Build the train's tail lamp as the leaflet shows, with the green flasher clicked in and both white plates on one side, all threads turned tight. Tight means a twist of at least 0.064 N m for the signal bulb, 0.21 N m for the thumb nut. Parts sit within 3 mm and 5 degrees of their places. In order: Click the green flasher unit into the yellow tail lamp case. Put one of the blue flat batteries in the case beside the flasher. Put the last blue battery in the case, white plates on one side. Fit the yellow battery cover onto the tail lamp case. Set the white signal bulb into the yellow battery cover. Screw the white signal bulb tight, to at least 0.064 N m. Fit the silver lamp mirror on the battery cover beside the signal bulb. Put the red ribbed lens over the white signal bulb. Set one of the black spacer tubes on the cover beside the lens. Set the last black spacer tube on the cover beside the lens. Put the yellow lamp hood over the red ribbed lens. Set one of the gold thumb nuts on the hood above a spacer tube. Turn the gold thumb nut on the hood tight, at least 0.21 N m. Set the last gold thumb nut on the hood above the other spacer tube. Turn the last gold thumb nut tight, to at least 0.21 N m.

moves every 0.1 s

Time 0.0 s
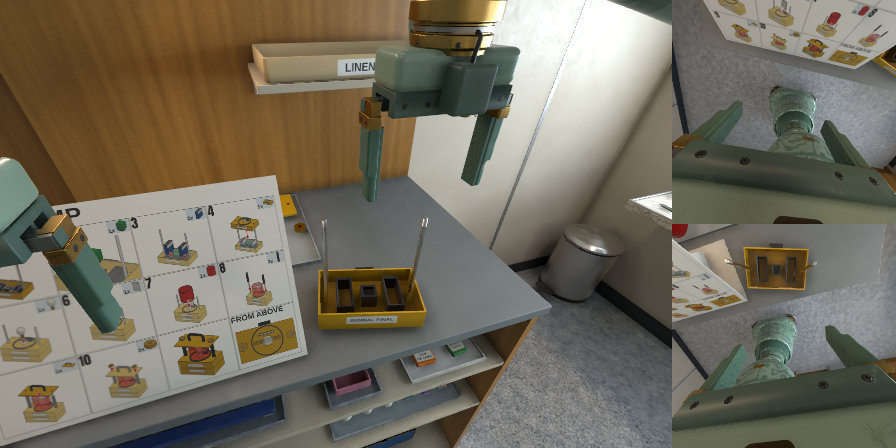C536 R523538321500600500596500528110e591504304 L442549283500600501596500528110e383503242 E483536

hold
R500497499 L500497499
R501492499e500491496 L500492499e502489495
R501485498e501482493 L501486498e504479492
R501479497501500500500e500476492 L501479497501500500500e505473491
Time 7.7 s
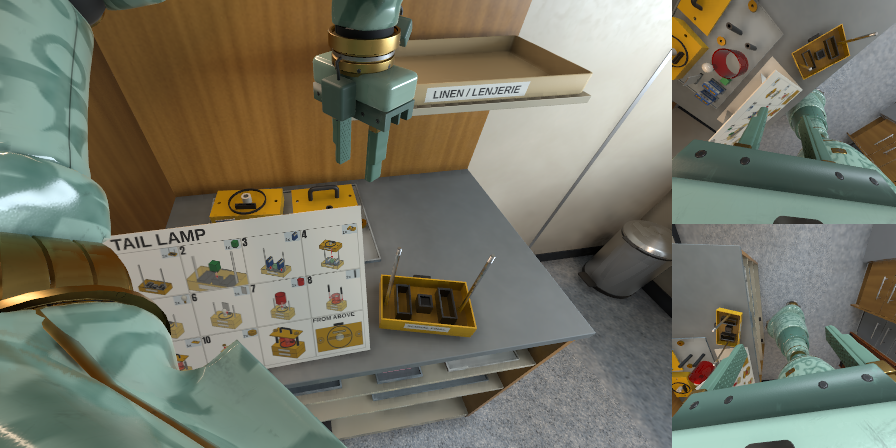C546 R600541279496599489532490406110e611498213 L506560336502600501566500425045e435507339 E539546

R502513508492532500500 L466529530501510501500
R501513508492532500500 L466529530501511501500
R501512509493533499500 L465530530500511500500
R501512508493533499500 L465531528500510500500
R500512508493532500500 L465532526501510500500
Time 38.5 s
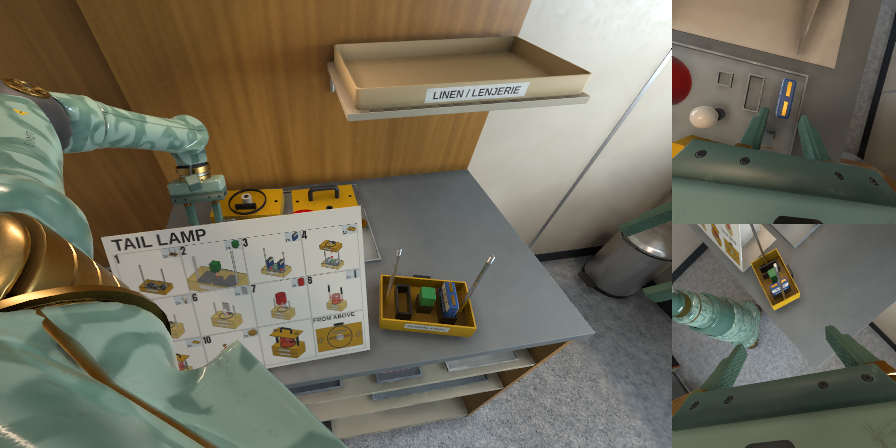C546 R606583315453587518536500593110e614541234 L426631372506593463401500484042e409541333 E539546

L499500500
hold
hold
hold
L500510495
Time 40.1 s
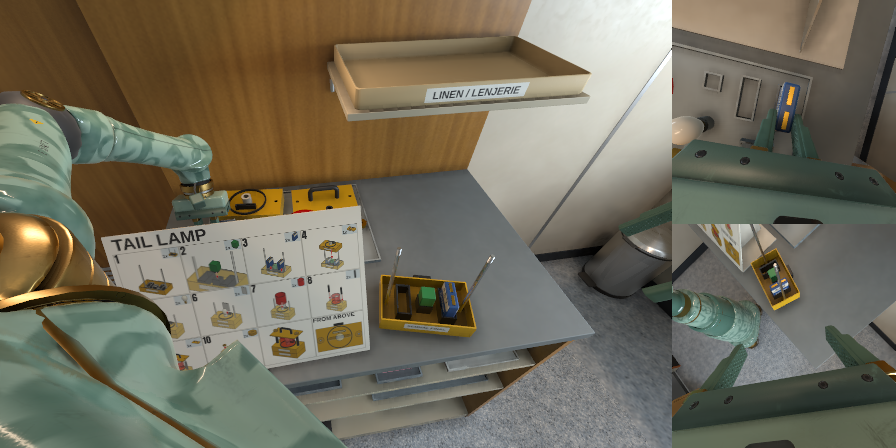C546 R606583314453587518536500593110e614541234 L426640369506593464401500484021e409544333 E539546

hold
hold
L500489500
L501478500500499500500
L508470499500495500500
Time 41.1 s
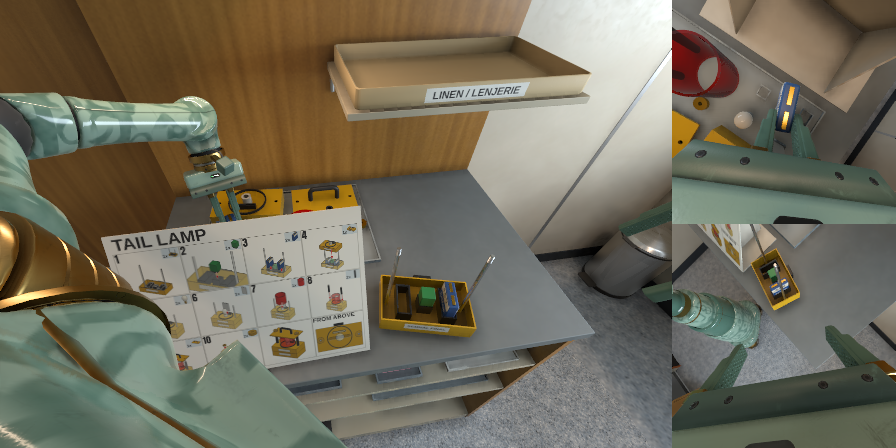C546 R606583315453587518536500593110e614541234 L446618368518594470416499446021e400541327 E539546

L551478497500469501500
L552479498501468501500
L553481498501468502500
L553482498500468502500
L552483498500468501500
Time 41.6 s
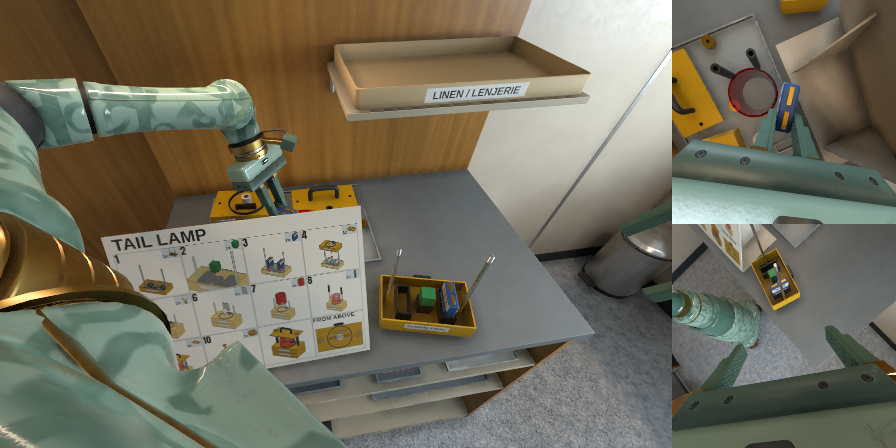C546 R606583315453587518536500593110e614541234 L473607367528595485460497408021e403538329 E539546

L552483499501468501500
L552484498501468501500
L552485498501468501500
L552487497500468502500
L552488496500467502500
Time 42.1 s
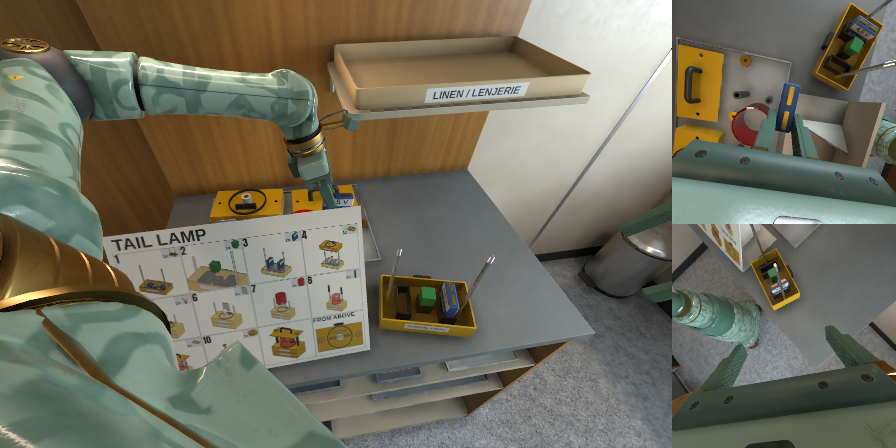C546 R606583314453587518536500593110e614541234 L502600366528596503518498402021e417533338 E539546

L551491493501468502500
L549494489502468502500
L546498482502469502500
L543503475503470502500
L539508470503471501500
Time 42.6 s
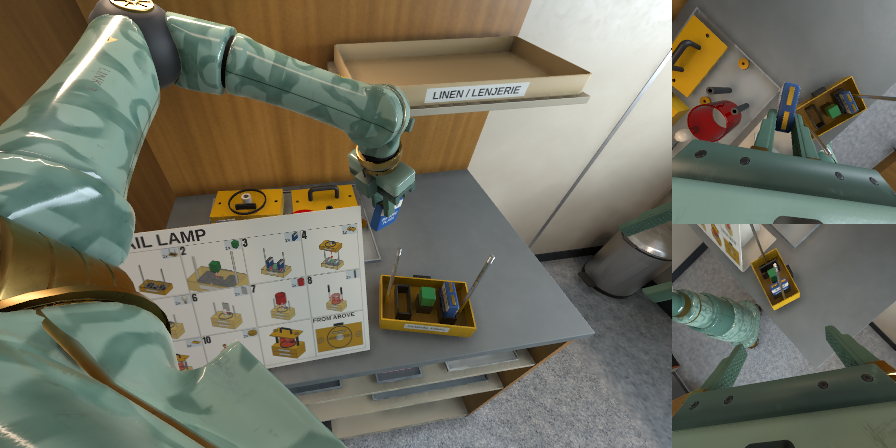C546 R606583314453587518536500593110e614541234 L527599356517596521568504427021e445524346 E539546

L536512466504472500500
L531517464504472499500
L526521463504471497500
L516525464504473496500
L507528467504476495500
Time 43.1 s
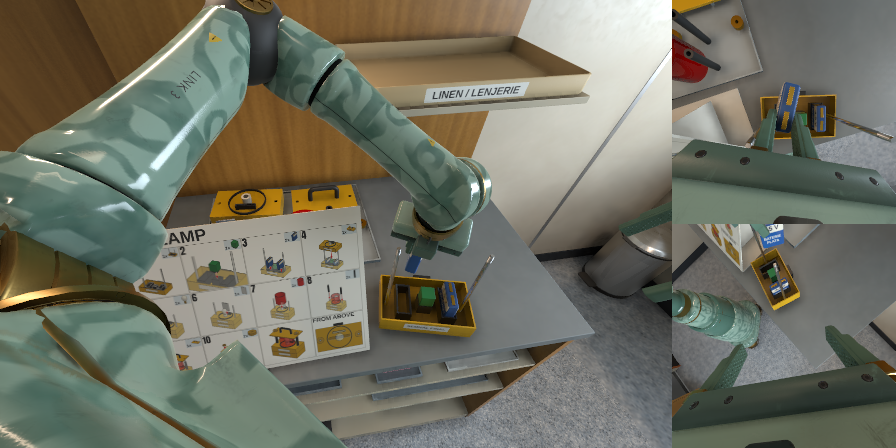C546 R606583315453587518536500593110e613541234 L540611337507594533595504469021e476522342 E539546

L497532473503479495500
L491533479502484496500
L491531487501490498500e507528501
L494526494501495499500e499533504
L497516499e495525504
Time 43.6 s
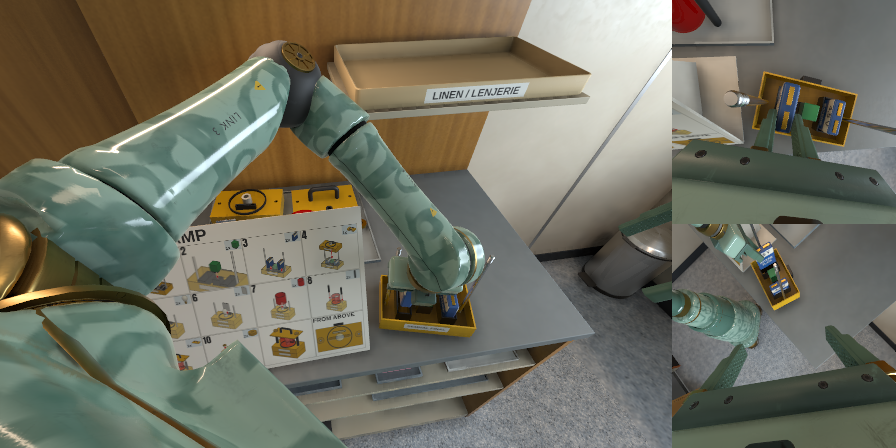C546 R606583315453587518536500593110e614541234 L537627330503593537600501490021e485534341 E539546

L499508499e495515503
hold
hold
L499499500
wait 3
L500500500500500499500
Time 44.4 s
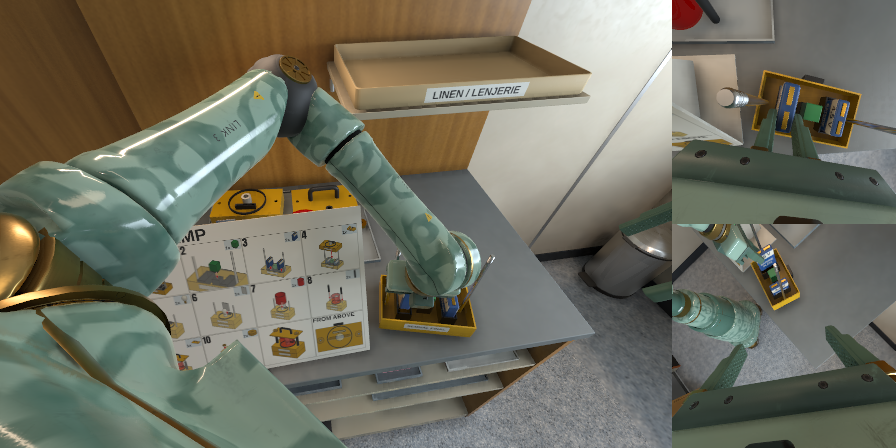C546 R606583314453587518536500593110e614541234 L537628330504593537599500490021e484538342 E539546

L500502500499500498500
L500504500
L500504500
L500504500
L499505500
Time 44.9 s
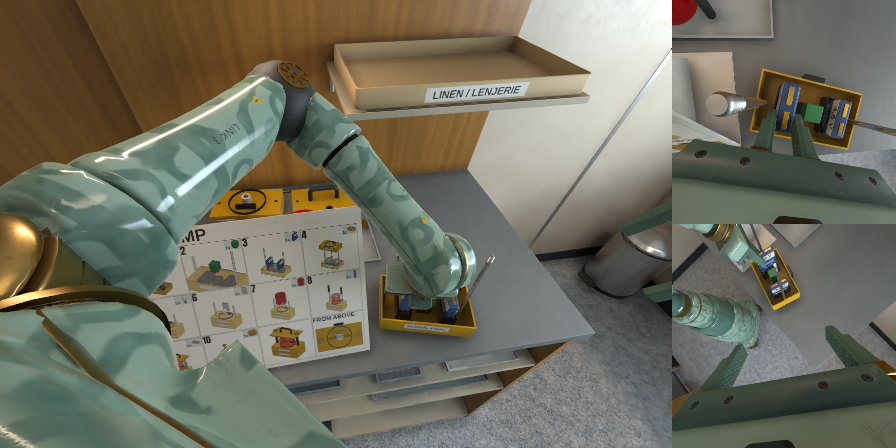C546 R606583314453587518536500593110e614541234 L537630330505593537599498490021e483539342 E539546

L499505500
L500505499
L499505499
L499506500
L499505500
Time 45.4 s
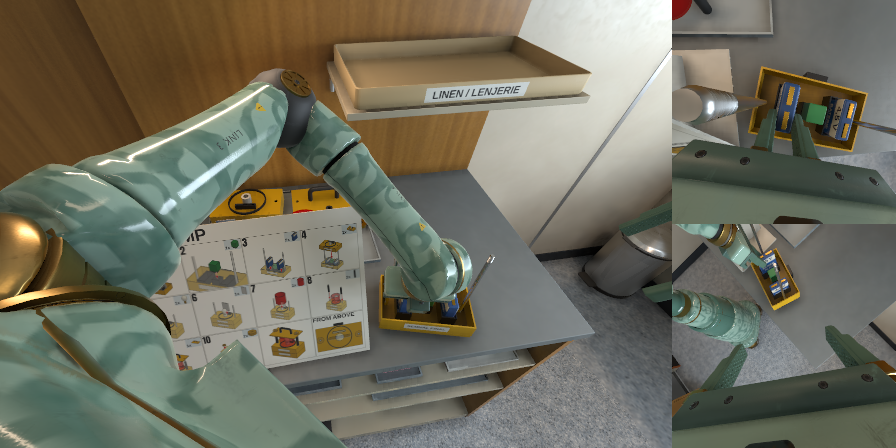C546 R606583314453587518536500593110e614541234 L537633330505593537599498490021e483542342 E539546

L499504500e499508500
L499504500e498510500
L499505500e497511500
L499505500e497510500
L499505499
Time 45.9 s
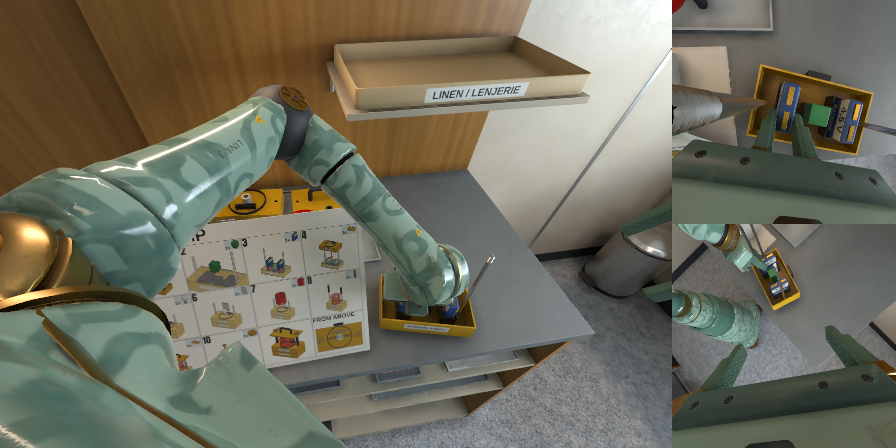C546 R606583314453587518536500593110e614541234 L537636330506593537599498490021e482547342 E539546

L499505499
L499505500
L499504500500500500515
L500499500
L500498500
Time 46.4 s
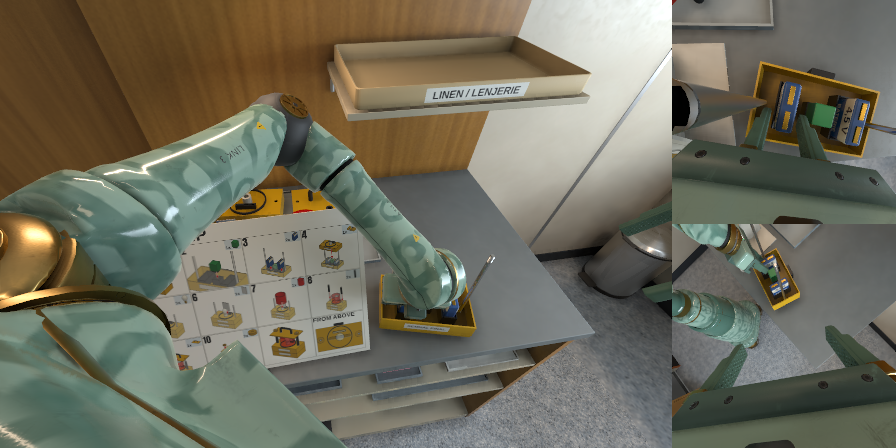C546 R606583314453587518536500593110e614541234 L537638330506593537599498490036e482548342 E539546

hold
hold
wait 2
L500498499
L499488495
L498476491
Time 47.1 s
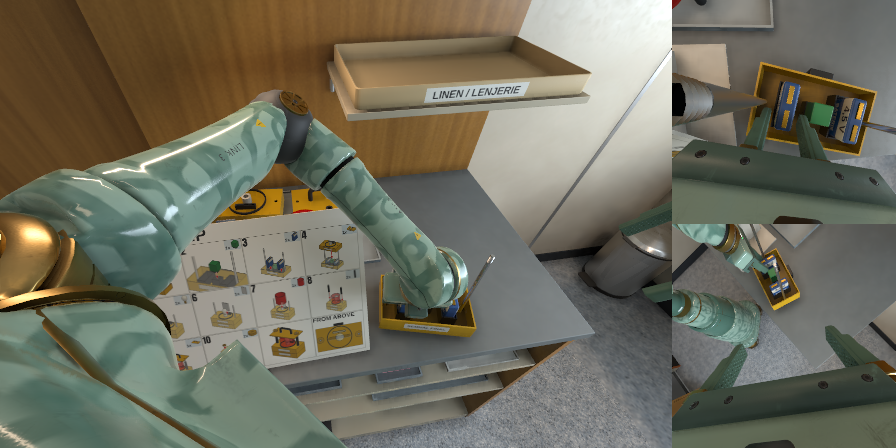C546 R606583314453587518536500593110e614541234 L537636329506593537599498490036e482547342 E539546

L493466491499499501500
L488461496498498503506
L484460506496497505500
L482462517495497506500
L486464528494497506500
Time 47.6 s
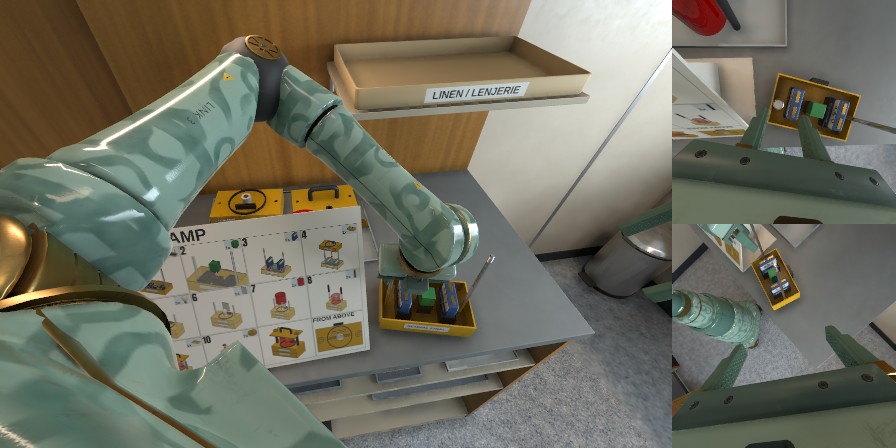C546 R606583315453587518536500593110e614541234 L532618329500594533600502493042e474532345 E539546

L492467537494498507500
L494471545495500507500
L493475547495501505500
L487481545496501503500
L479487541498501500500
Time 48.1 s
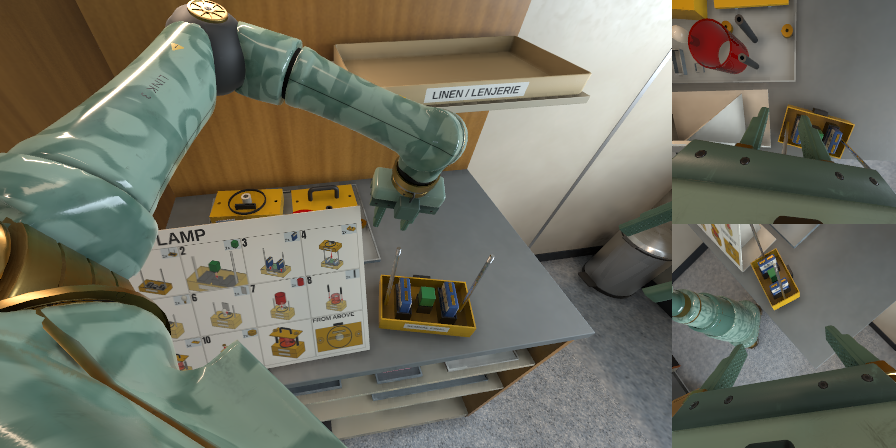C546 R606583314453587518536500593110e613541234 L526602353490597523599512492042e463526346 E539546

L468492535500501497500
L459496530501500495500
L454499526502499494500
L452502523502499493500
L451505522500499494500
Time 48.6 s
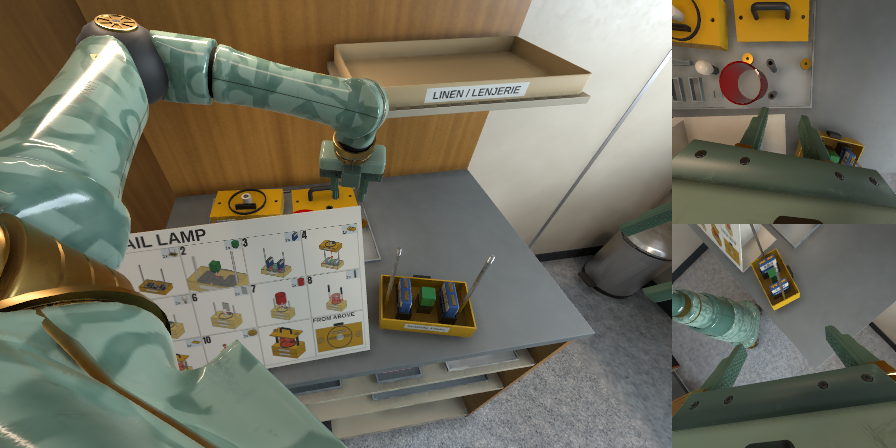C546 R606583314453587518536500593110e614541234 L505600370499597524600503492042e436530345 E539546

L452506523499499495500
L453509524497498497500
L454511525496497499500
L454512527495497500500
L455513528495497500500
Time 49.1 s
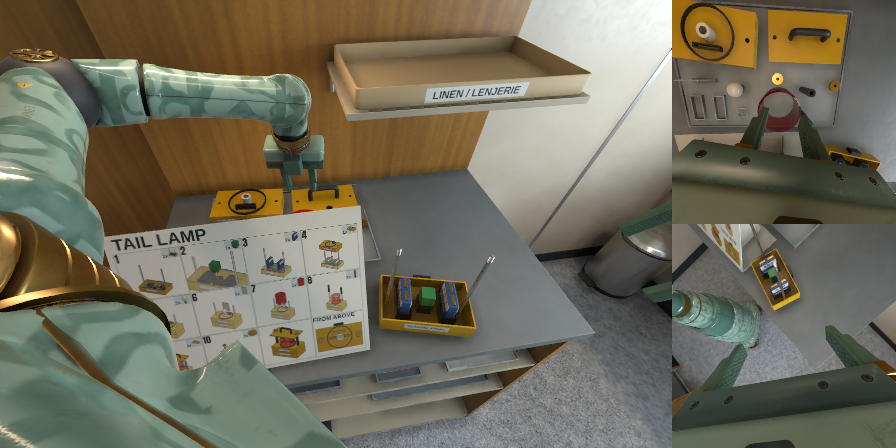C546 R606583314453587518536500593110e614541234 L480606384503598518600497496042e417536338 E539546

L455514528495497500500
L455515528495497501500
L456516528495497501500
L457516528495497501500e507503504
L457518527495497501500
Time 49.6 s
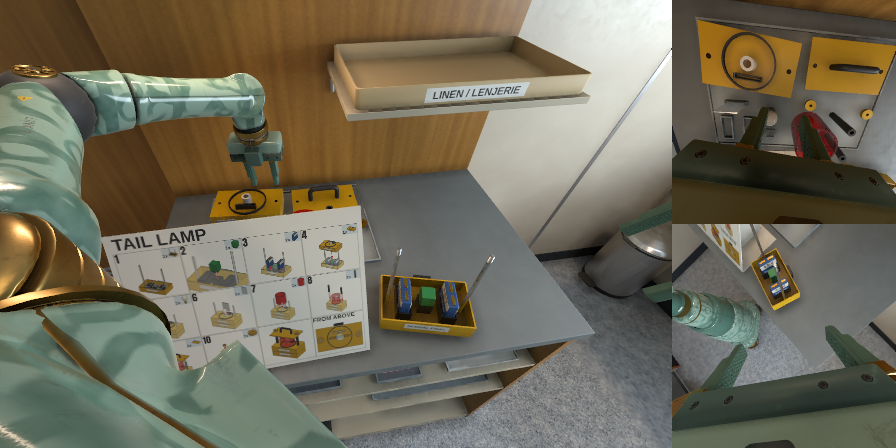C546 R606583314453587518536500593110e614541234 L458613398502600509600497501042e415539338 E539546

L459520527495498502500
L464524523496498502500
L472527519497498501500
L482526512
L492523505
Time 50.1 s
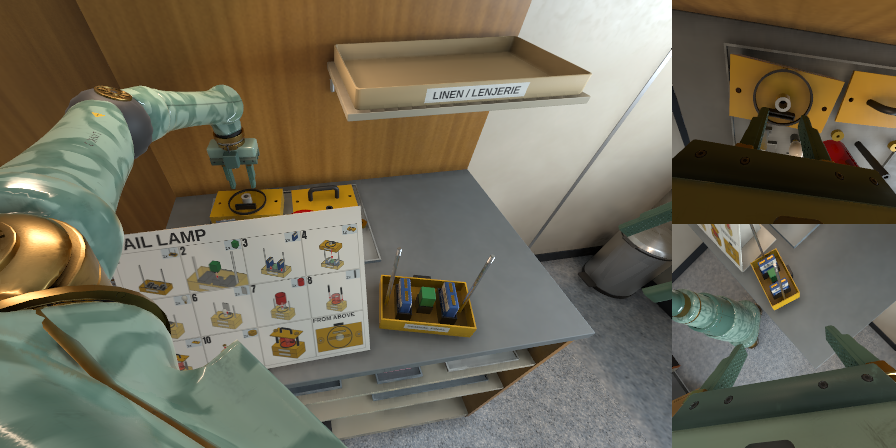C546 R606583314454587518536500593110e614541234 L439627410501600500600499506042e428548342 E539546

L498514502500500501500
L500506501
L501502500
hold
hold
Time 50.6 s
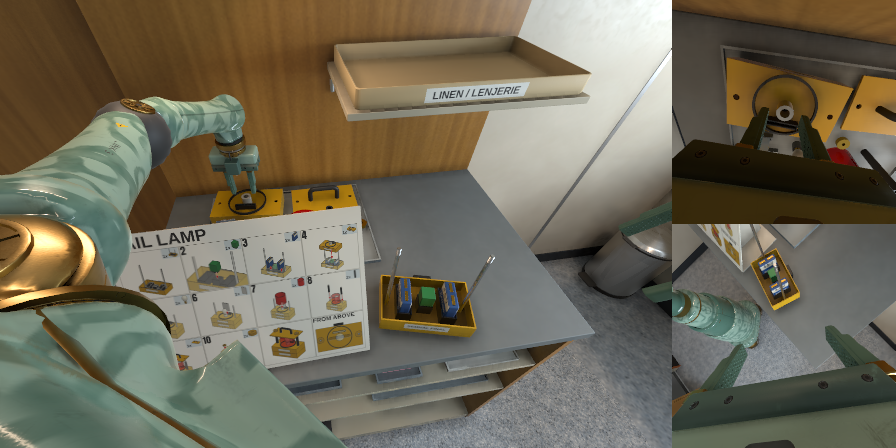C546 R606583315453587518536500593110e614541234 L438632411500600500600500506042e431552343 E539546

hold
hold
Le502494501
hold
Le504493502
hold
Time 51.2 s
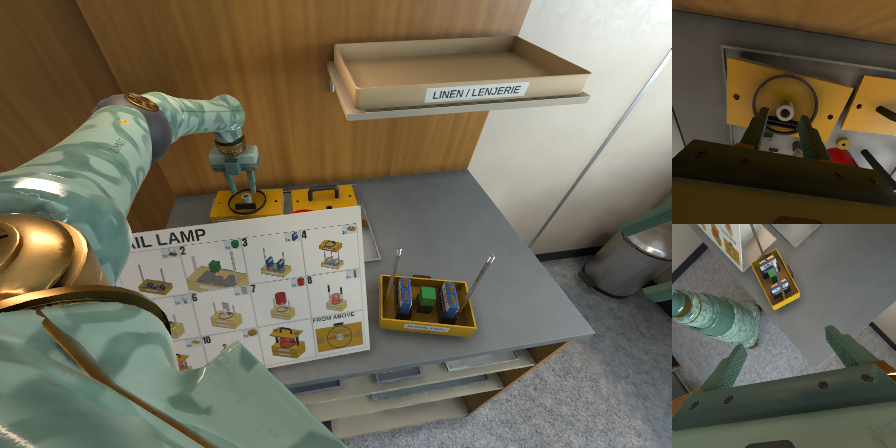C546 R606583314453587518536500593110e614541234 L438632411500600500600500506042e432549344 E539546

Le504495501
hold
hold
hold
L501510499
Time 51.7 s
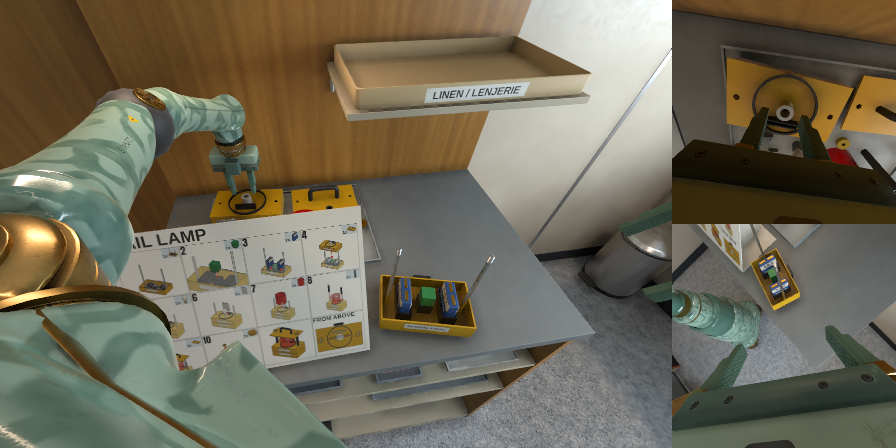C546 R606583314453587518536500593110e614541234 L438632411500600500600500506042e433548344 E539546

L501519499500500499500
L501521500
L500515500
L500508499
hold
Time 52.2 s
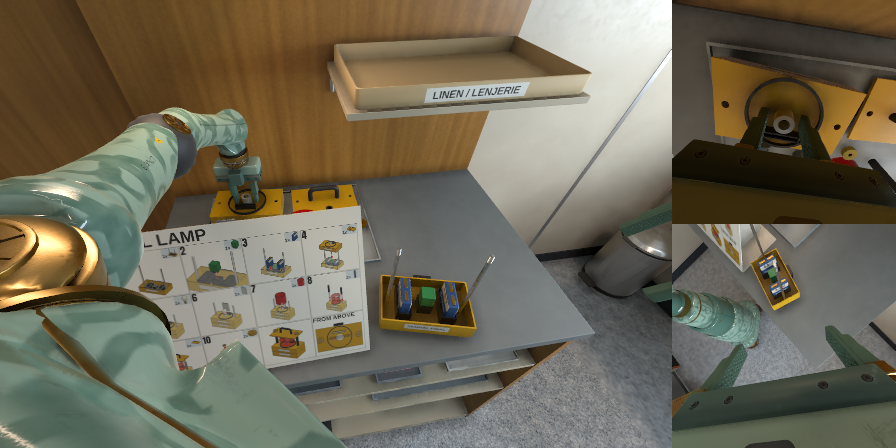C546 R606583314453587518536500593110e614541234 L439640410501600500600499506042e439557344 E539546

hold
L500500500501499500460
L500500500500499500460
L500499499500500500474
hold
